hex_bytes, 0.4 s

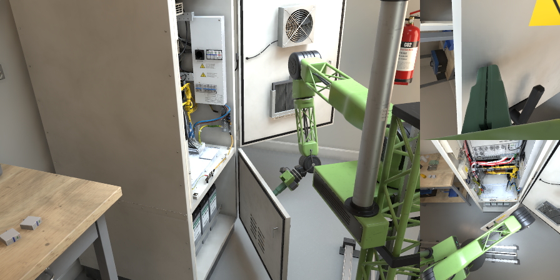R 247 1032 1473, -78 57 -26, 41 77 49, 0. Base. Camera 1603, -2 44 90, 100 5 0

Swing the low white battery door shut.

B85728AE27F481A822FF0800800800
